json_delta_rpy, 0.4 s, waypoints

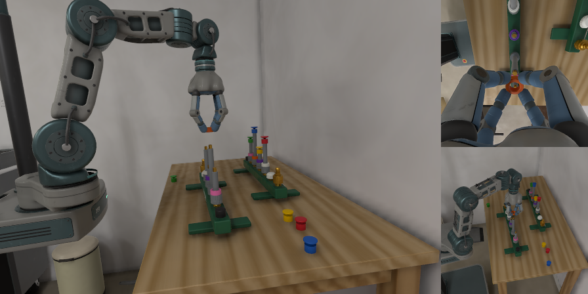R 508 -4 1098, 0 0 -100, 63 -78 0, 25, tips 0 -22 157, 22 0 157, 0 23 157, -22 0 157. Base. Camera 369 -731 1150, 23 96 -16, 97 -24 -6

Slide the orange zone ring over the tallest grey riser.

{"arm": {"position": {"x": 0.3, "y": 0.2, "z": -90.7}, "grip": 0.07, "thumb": {"thumb_x": 0.0, "thumb_y": 7.9, "thumb_z": -3.0}, "index": {"index_x": -11.9, "index_y": 0.0, "index_z": -5.1}, "middle": {"middle_x": 0.0, "middle_y": -11.9, "middle_z": -5.2}, "ring": {"ring_x": 11.8, "ring_y": 0.0, "ring_z": -5.1}}}
